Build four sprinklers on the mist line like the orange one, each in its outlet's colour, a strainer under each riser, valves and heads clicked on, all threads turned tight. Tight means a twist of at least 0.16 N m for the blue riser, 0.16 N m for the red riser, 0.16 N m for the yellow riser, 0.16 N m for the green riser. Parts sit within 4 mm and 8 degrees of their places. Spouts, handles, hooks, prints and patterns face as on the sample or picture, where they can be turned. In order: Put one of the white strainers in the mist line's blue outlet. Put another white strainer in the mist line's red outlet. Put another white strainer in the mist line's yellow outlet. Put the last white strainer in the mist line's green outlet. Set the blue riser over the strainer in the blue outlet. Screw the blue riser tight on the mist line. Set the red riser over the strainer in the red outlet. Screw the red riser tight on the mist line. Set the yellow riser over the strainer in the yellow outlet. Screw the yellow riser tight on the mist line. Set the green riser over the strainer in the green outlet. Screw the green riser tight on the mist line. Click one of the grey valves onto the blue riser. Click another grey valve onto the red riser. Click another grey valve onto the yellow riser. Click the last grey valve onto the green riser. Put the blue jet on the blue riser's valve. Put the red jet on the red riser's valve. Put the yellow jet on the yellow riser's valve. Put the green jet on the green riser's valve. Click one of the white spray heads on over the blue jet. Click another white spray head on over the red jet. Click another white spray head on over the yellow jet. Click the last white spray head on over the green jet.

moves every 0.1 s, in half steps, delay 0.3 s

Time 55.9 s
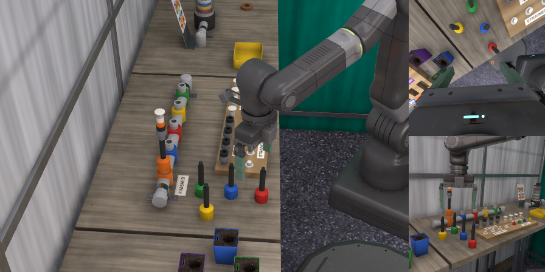C538 R526719505500600500558500582110e604626541

B507480508
B505486505
B503492503
hold
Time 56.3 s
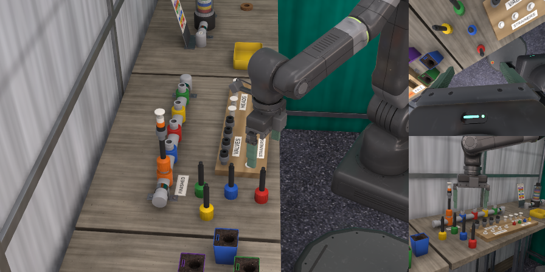C538 R533719514500600500554500584110e608626555

hold
hold
hold
hold
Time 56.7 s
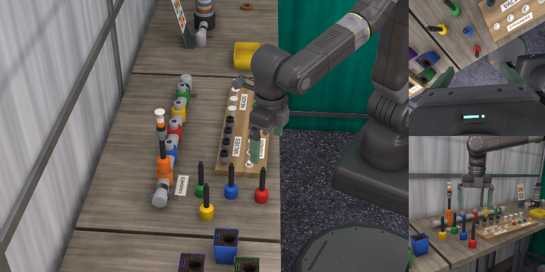C538 R534719518500600500553500585110e609626559

R499510518500488500460
R494524538500478500460
R487540558500474500460
R483554573500472500460
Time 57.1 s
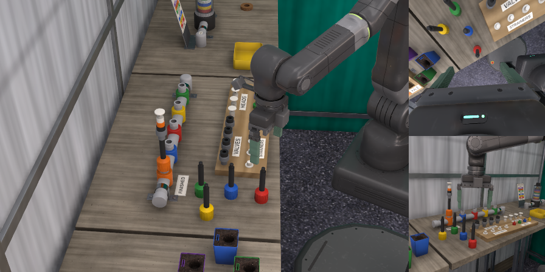C538 R534719517500600500553500585110e609626558

R482560582500472500460
R484560583500474500460
R485556579500474500471
R488550570501474502500
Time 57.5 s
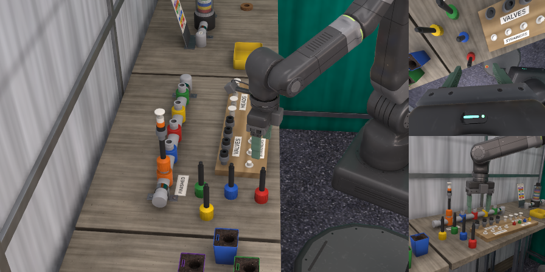C538 R531728528500600500537500593070e607626560

R491534550501478502500
R494520532500484500500
R498510517500492500500
hold
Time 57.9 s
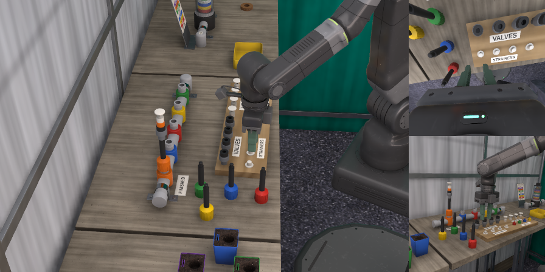C538 R528740545500600500518500598028e601627562

hold
hold
hold
hold
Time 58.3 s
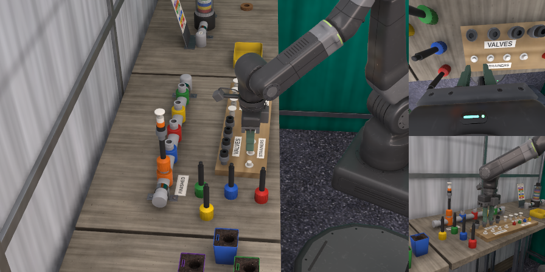C538 R527743549500600500510500599028e599628562

hold
R502498499
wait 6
R502514499
R500532497
R501552494
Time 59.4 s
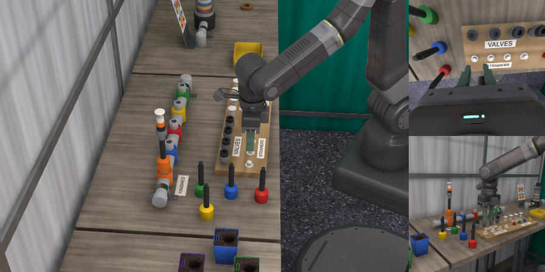C538 R527743549500600500510500599028e599628562

R502562493
R502554496
R502536499
R501516502
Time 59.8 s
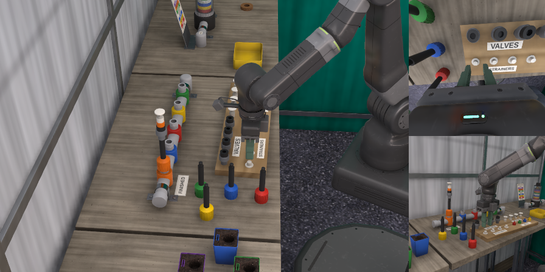C538 R527751548500600500510500599028e595629560

R501504502
hold
hold
R501498502500498500481
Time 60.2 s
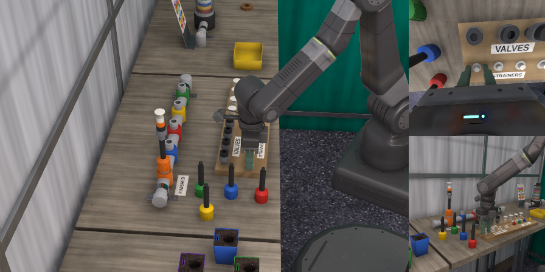C538 R527758547500600500510500599028e589632557

hold
hold
hold
hold
hold
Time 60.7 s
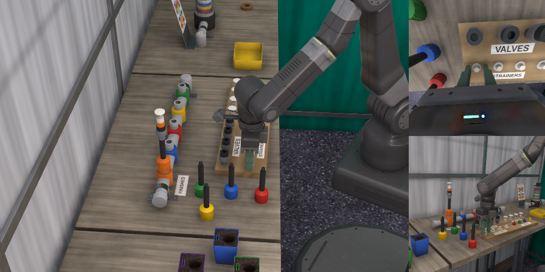C538 R527758547500600500509500600028e589632557

R503490500500500500497
R503470500500500500497
R497446502498500501497
R485424504500500500497
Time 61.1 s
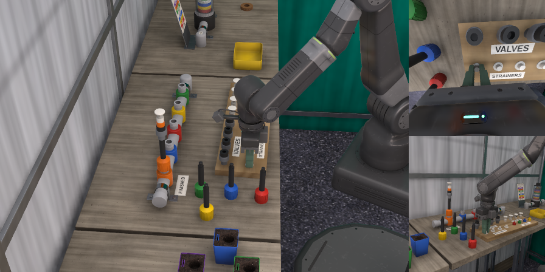C538 R527758547500600500509500600012e589632557

R462424509500500500497
R434442513500500500497
R412464517500502500497
R402478517500500500497
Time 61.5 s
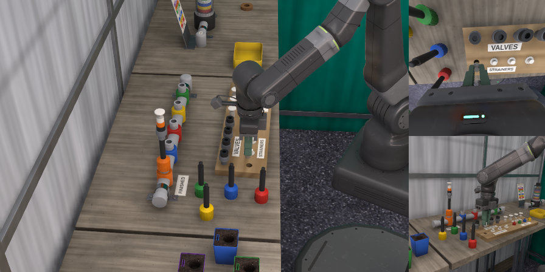C538 R524745548500600500509500600011e595629560

R401486519500500500497
R401490519501500502497
R403494519501500502497
R403498519500500500497
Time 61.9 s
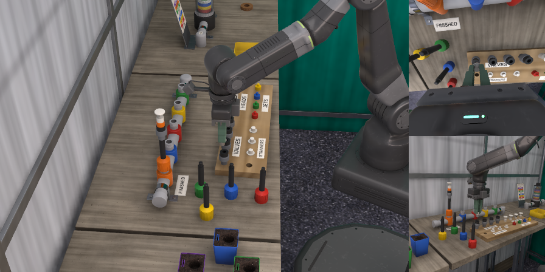C538 R505738551501600500510500600011e587632561

R409504517498500501497
R421508515500500503497
R443508511501500502497
R463506508500500500497
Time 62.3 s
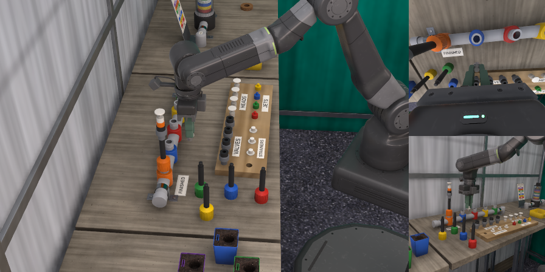C538 R484737555501600500510500600011e571641560

R481502505498500501497
R494500502500500503497
R500498500501500502497
R502498499500500500497
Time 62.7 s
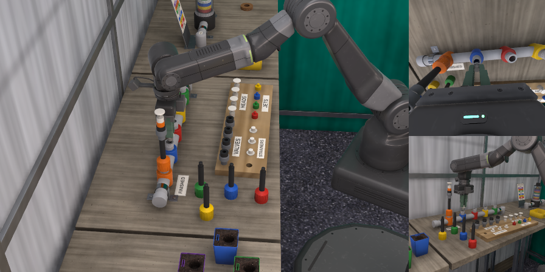C538 R472739557501600500510500600011e560650560

R503498500500500500497
R504498502500500500497
R503498500500500500497
R503498500500500500497
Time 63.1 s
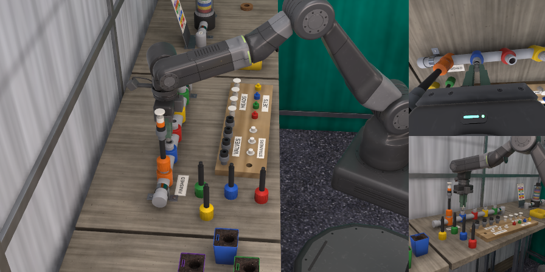C538 R471740557500600500510500600011e559650560

R503498500500500500497
R503496500500500500497
R503498500500500500497
R503498500500500500497
R503500500500500500497
R503504500498500501497
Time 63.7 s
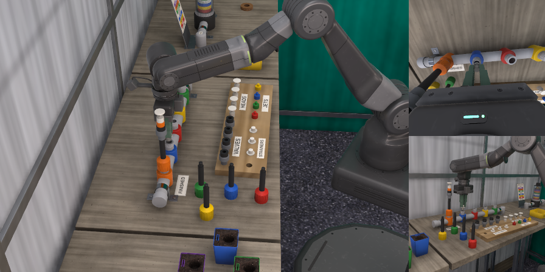C538 R471740557501600500510500600011e559650560

R503508500498500501497
R503510500501500502497
R503514500
R503520500500500500497
R503518500500500500497
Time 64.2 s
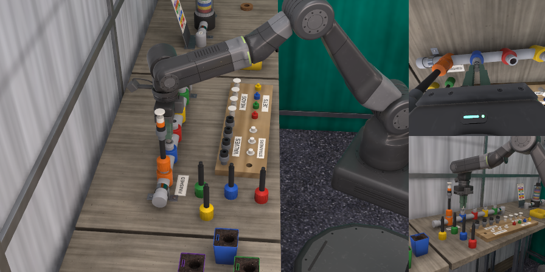C538 R471741557500600500510500600011e559651560

R503510500500500500497
hold
hold
R503500500500500500517
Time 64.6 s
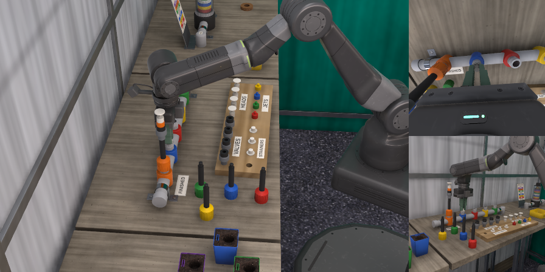C538 R471745557500600500510500600012e558652560

hold
hold
hold
R503494500
R503476500
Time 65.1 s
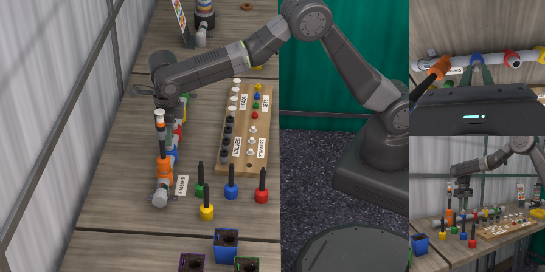C538 R471745557500600500510500600028e557652560

R511460501
R548468503
R588488506
R609498507
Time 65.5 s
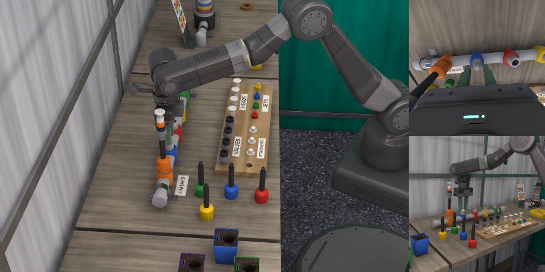C538 R471742557500600500510500600028e558651560

R612504507
R612508507
R610510506
R610516506
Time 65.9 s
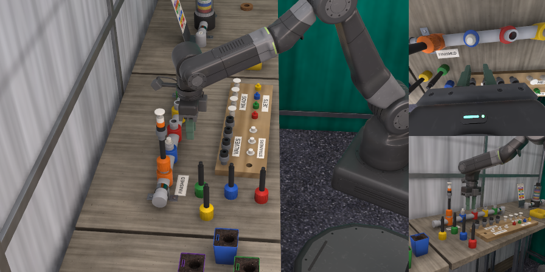C538 R490740558500600500510500600028e571641561

R606526507
R593538506
R578544506
R554540504
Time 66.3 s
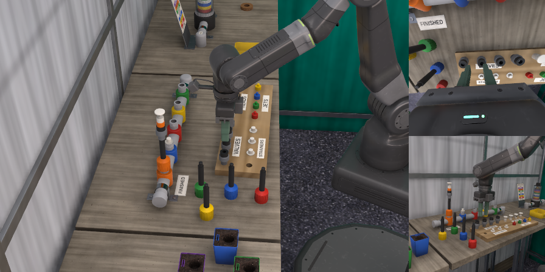C538 R513743559500600500510500600028e587632564

R531530501
R514516502
hold
hold
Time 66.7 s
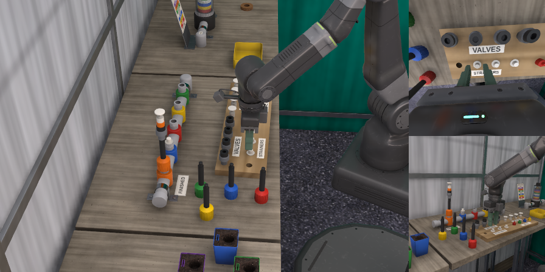C538 R528752560500600500510500600028e594629564

hold
R502516499
R503532500
R501526502
hold
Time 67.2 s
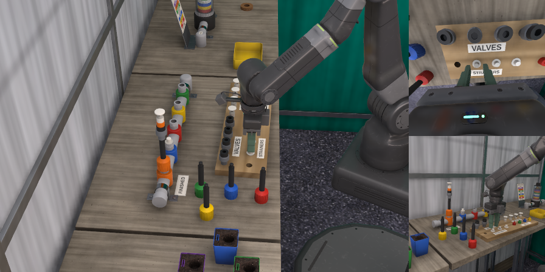C538 R529753560500600500510500600028e594629564

hold
hold
R500498500500500500481
hold
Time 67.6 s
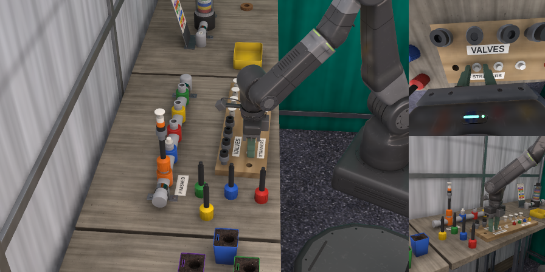C538 R529758560500600500510500600028e590631563

R503500500
hold
hold
R501498502498500501497
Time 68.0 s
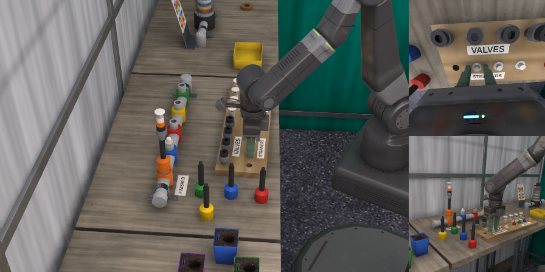C538 R529758560500600500510500600026e590631563

hold
R501498502500500500497
R501488502500500500497
R501470502500500500497
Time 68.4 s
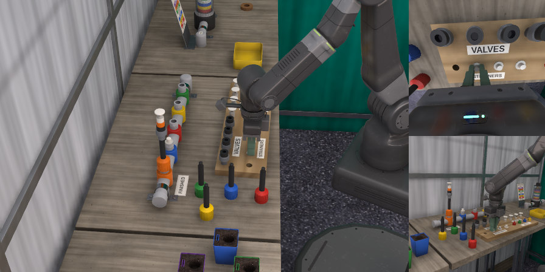C538 R529758560500600500510500600012e591631563

R495444504500500500497
R485422507500500500497
R462422517500500500497
R434444526500500500497
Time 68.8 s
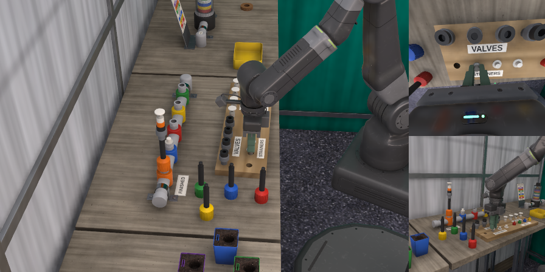C538 R529754560500600500510500600011e593630564

R413468534500500500497
R404480536500500500497
R402486537500500500497
R402490537500500500497
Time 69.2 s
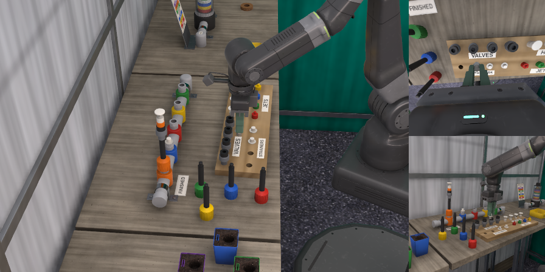C538 R518740564500600500510500600011e596628566

R404494539501500502497
R405500538501500502497
R413504534501500502497
R422508530500500500497
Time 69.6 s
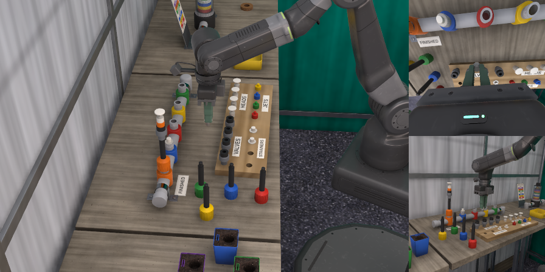C538 R496737572501600500510500600011e580635568

R441508525498500501497
R462506517500500503497
R482500509501500502497
R494500502501500502497
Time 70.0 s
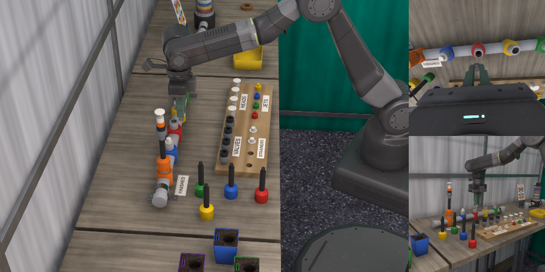C538 R478738579501600500510500600011e565644570

R501500502501500502497
R503498500500500500497
R503498500500500500497
R503498500500500500497
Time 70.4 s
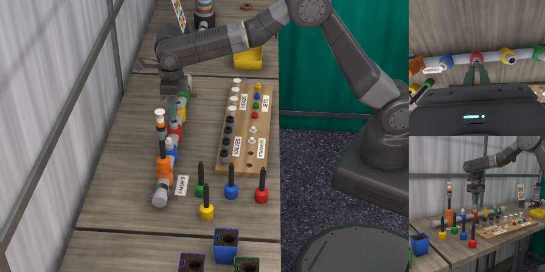C538 R473739581500600500510500600011e560648571

R503498500498500501497
R503498500498500501497
R503498500500500500497
R503498500500500500497
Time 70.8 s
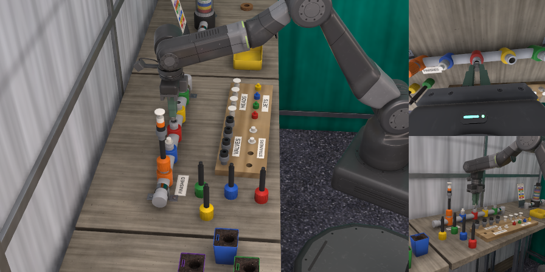C538 R474739581500600500510500600011e560648571

R503498500500500500497
R503498500500500500497
R503498500500500500497
R503504500500500500497
R504508499500500500497
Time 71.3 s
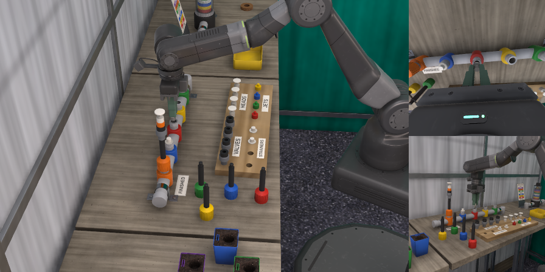C538 R474739581500600500510500600011e560648571

R504510499500500500497
R503514500500500500497
R501520502500500500497
R501520502
hold
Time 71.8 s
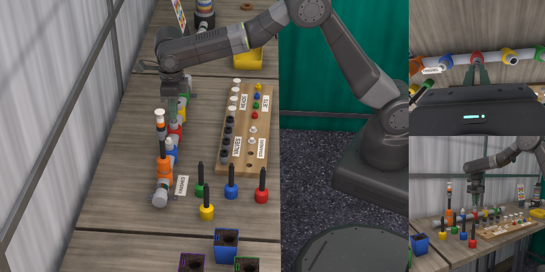C538 R474741580501600500510500600011e559648570

hold
hold
R503498500501500502517
hold
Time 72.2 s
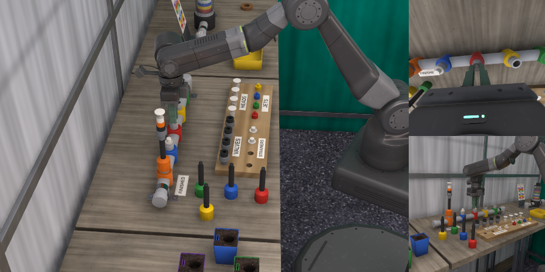C538 R474745581501600500510500600011e558650570

hold
hold
hold
hold
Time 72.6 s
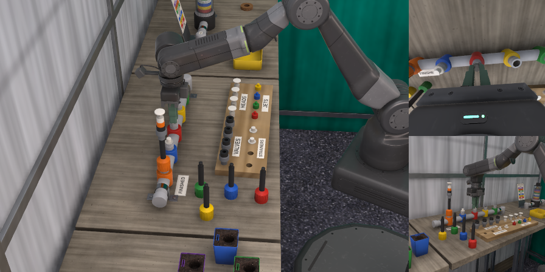C538 R474745581500600501510499600011e558649570

R503486500
R506466501
R529462498
R569480492
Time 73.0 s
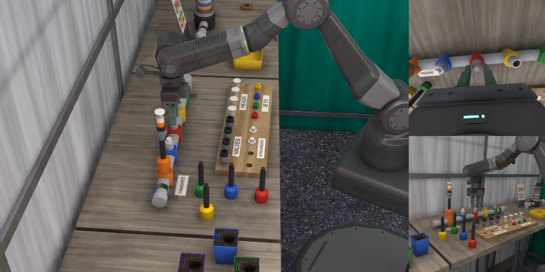C538 R474745581500600501510499600028e558649570

R599496487
R610502486
R610506486
R610508486
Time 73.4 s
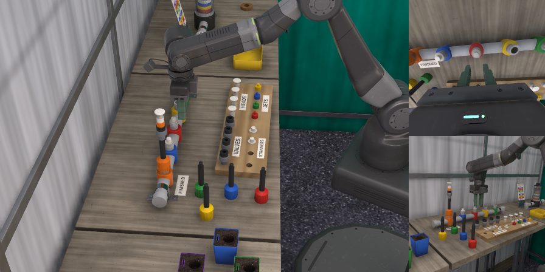C538 R483740579500600501510499600028e565644570

R610514486
R609522487
R600532489
R587542488
